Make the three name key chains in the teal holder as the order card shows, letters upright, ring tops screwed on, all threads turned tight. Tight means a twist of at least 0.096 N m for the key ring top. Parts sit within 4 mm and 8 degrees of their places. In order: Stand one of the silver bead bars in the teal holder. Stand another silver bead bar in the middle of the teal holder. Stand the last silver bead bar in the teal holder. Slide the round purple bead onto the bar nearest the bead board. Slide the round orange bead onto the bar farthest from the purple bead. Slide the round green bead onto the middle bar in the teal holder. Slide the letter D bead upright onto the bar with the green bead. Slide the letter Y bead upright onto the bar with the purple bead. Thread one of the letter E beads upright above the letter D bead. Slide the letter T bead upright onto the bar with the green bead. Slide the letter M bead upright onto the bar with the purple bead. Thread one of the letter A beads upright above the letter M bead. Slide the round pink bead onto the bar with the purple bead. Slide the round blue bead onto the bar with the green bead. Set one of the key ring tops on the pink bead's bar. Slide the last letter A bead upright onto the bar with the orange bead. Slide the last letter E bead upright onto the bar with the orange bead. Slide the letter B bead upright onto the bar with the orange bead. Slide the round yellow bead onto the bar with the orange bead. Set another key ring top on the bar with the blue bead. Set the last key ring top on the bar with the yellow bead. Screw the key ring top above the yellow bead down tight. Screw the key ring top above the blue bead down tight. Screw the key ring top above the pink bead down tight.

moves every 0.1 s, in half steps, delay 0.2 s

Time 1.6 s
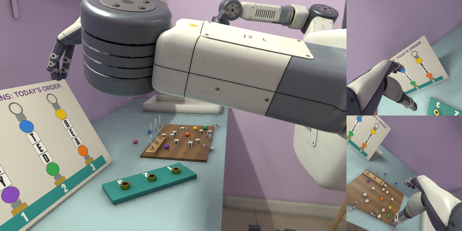C515 R523523502500600500402500521096t515488623i521606624m504606625r487607622l472604602e628485502 L445519412500600500598500479096t515512623i521394624m504394625r487393622l472396602e485502331

hold
Rm500498500
Ri498500500m500481499r500489501l500498501
Ri496500500m500456485r500458494l502476507
Ri495500500m502445462r502437467l506446496
Rm502460457r503450448l507439468
Ri498500500m502483470l505462455
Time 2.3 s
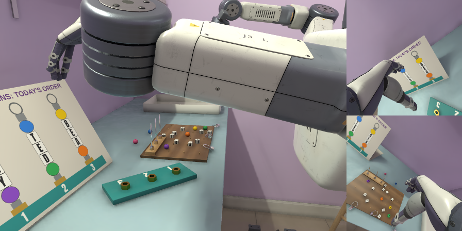C515 R523523502500600500402500521091t515488623i519605624m504583622r487589622l472597606e628485502 L445519412500600500598500479096t515512623i521394624m504394625r487393622l472396602e485502331

Rm501496487l501489465
Rm500499494l500500486
Rm500500495r500501495l501500495
R500498500l501501497 L500496500
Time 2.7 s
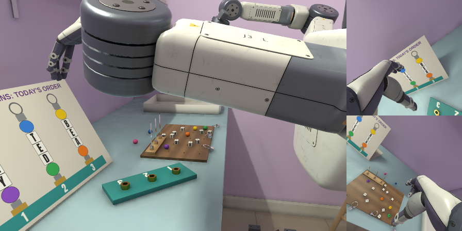C515 R523523502500600500402500521072t515488623i515605624m506544578r490539571l478538564e628485502 L445519412500600500598500479096t515512623i521394624m504394625r487393622l472396602e485502331

R500488500r500500498l501500499e500488500 L500488500e500488500
R500478500r500500499l500501499e500476500 L500478500e500476500
R500468500e500466500 L500468500e500466500
R500458500e500462500 L500458500e500460500
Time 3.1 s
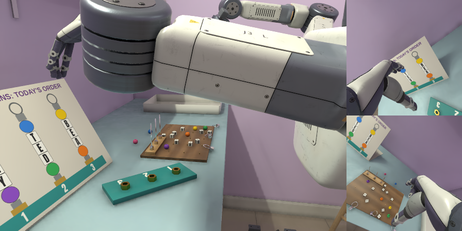C515 R523521502500600500402500521072t515488623i515605624m506544574r490540567l479538561e628485502 L445517412500600500598500479096t515512623i521394624m504394625r487393622l472396602e485501331

R500448500e498458501 L500448500e501454502
R500450500e500456500 L500450500e501454502
R500454500e500456500 L500454500e501456502
R500458500e500458500 L500458500e500458500
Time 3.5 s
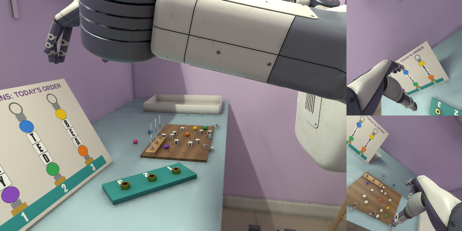C515 R523511502500600500402500521072t515488623i515606624m506544574r490540566l479539560e628477502 L445507412500600500598500479096t515512623i521394624m504394625r487393622l472396602e486492331

R500458500e500458500 L500458500e500458500
R500460500e500458500 L500460500e500458500
R500460500e500458500 L500458500e500458500
R500458500e500458500 L500458500e500458500
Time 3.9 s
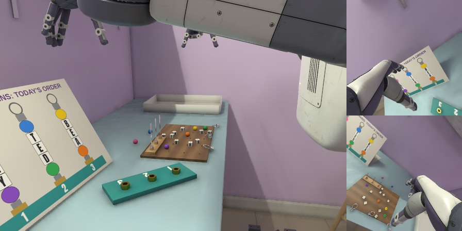C515 R523502502500600500402500521072t515488623i515606624m506544574r490540566l479539560e628467502 L445498412500600500598500479096t515512623i521394624m504394625r487393622l472396602e486483331

R500458500e500458500 L500460500e500460500
R500460500e500460500 L500460500e500460500
R500460500e500460500 L500460500e500460500
R500460500e500460500 L500460500e500458500
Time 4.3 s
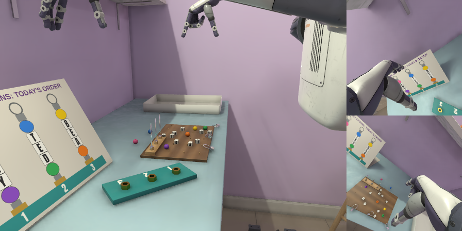C515 R523493502500600500402500521072t515488623i515606624m506544574r490540566l479539560e628458502 L445489412500600500598500479096t515512623i521394624m504394625r487393622l472396602e486474331

R500460500e500460500 L500460500e500460500
R500460500e500460500 L500458500e500460500
R500460500e500460500 L500460500e500460500
R500462500e500460500 L500462500e500460500
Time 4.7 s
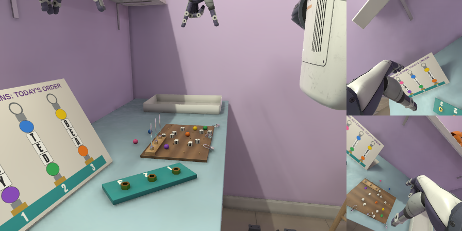C515 R523484502500600500402500521072t515488623i515606624m506544574r490540566l479539560e628449502 L445480412500600500598500479096t515512623i521394624m504394625r487393622l472396602e486465331

R500462500e500460500 L500462500e500462500
R500464500e500460500 L500466500e499464498
R500474500e502462499 L500474500e499468496
R500486500e502476499 L500486500e499480496
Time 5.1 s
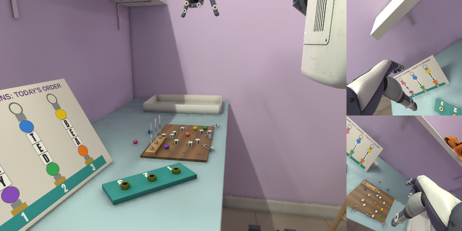C515 R523476502500600500402500521072t515488623i515606624m506544574r490540566l479539560e628441502 L445472412500600500598500479096t515512623i521394624m504394625r487393622l472396602e486456331

Re500492500
hold
hold
hold
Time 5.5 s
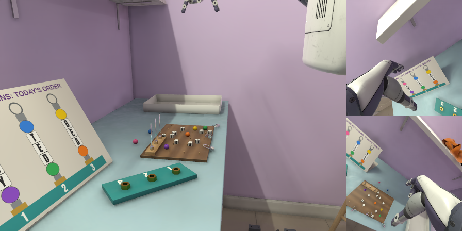C515 R523473502500600500402500521072t515488623i515606624m506544574r490540566l479539560e628435502 L445469412500600500598500479096t515512623i521394624m504394625r487393622l472396602e485452331

hold
R503520503504492505500t500510502i500490502
R505542509510486509500t500512501i500489501
R509562512513480512500t500513501i500486501
R509574514514476514500t500511500i500489500
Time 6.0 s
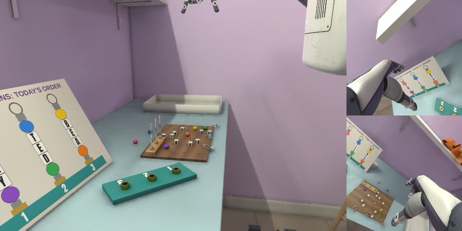C515 R523475503499600501402499519068t515490624i515603625m506544574r490540566l479539560e629437502 L445469412500600500598500479096t515512623i521394624m504394625r487393622l472396602e485452331

R510582516512472517500t500511500i500488500
R511588517512472517500t500511500i500489500
R513592519513472519500t500510500i500488500
R513592519513474519500t500510500i500488500
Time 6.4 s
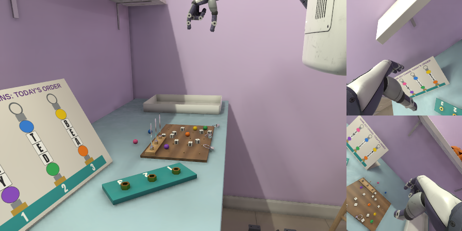C515 R524488505489599508401489504046t515504625i515587626m506544574r490540566l479539560e636443501 L445469412500600500598500479096t515512623i521394624m504394625r487393622l472396602e485452331

R512594521511474517500t500509500i500489500
R513594523509472518500t500509500i500495500
R513594523509472518500t500502499i500496499
R514592521509472518500t501514496i502483495m500500498r500500498l500500498
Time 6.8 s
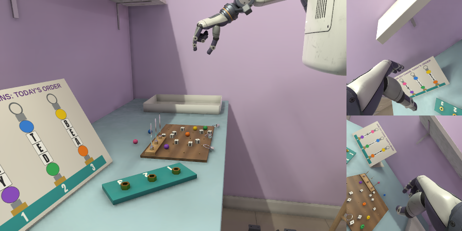C515 R526507509474595514405476482026t515517625i516572626m506544574r490540566l479539560e641452500 L445469412500600500598500479096t515512623i521394624m504394625r487393622l472396602e485452331

R514592521509470518500t500503499i500496499m500500501r500500499l500500499
R511590519507470519500t501516496i501487496m500500498r500500498l500500498
R511588517506470517500t499497502i498509503m500500501r500500501l500500501
R511584517506470517500t500505499i500497499m500500499r500500499l500501500
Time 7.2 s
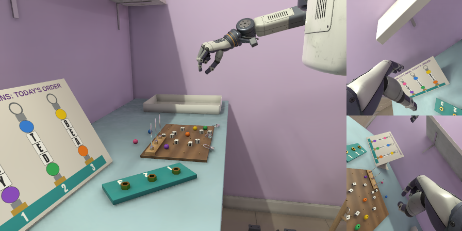C515 R528529515456589511416464459007t516529622i517559623m506544573r490540565l479539559e644474500 L445469412500600500598500479096t515512623i521394624m504394625r487393622l472396602e485452331

R509578520504470518500t499492502i499510502m500500502r500500501l500500501
R509570518502472518500m500500501e468578494
R507556514502476516500i499507502e469568492
R506542511502484510500t500498501e474574482
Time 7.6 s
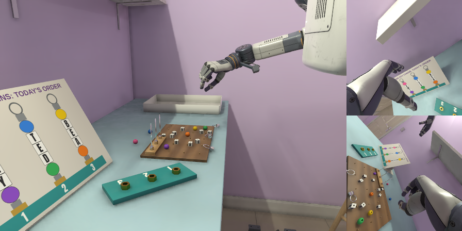C515 R530547518443582503433455441005t515532623i516560623m506544573r490540565l479539559e641493499 L445469412500600500598500479096t515512623i521394624m504394625r487393622l472396602e485452331

R502524506501492504500e483556483
Re493524492
hold
hold
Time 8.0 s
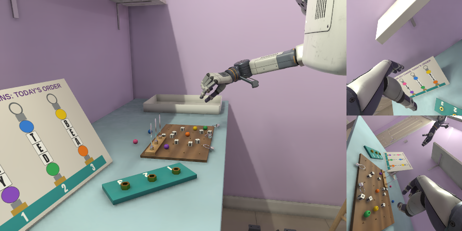C515 R531556521436576496445450433014t515526624i515567625m506544574r490540566l478539559e635508496 L445469412500600500598500479096t515512623i521394624m504394625r487393622l472396602e485452331

R500500500
hold
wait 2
R501496504502500499500
R503492509503500497500
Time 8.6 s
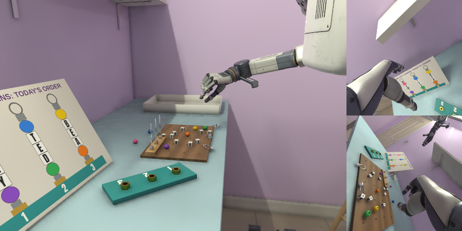C515 R530556520436577496445451432014t515526624i515567626m506544574r490540566l478539559e635509496 L445469412500600500598500479096t515512623i521394624m504394625r487393622l472396602e485452331

R506486517504500494500
R508480523506500494500
R510474526507498491500
R509466531511498490500
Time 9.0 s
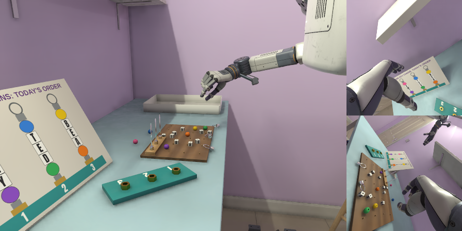C515 R531554523438578498444454431014t515526624i515567626m506544574r490540566l478539559e635506497 L445469412500600500598500479096t515512623i521394624m504394625r487393622l472396602e485452331

R507458536512498487500
R504454535514498486500
R500448534514498486500
R493442534515498484500e486444526
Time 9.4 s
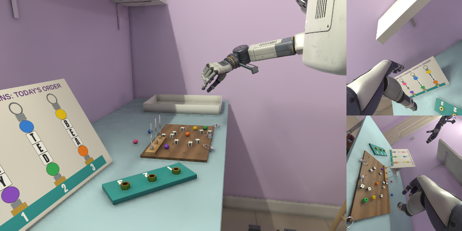C515 R534546530445583503442464427014t515526624i515567626m506544574r490540566l478539559e635499501 L445469412500600500598500479096t515512623i521394624m504394625r487393622l472396602e485452331

R486440531517496481500e477436532
R477438523517494481500e472440529
R468436516517494483500e464444530
R459436511519494482500e459446528
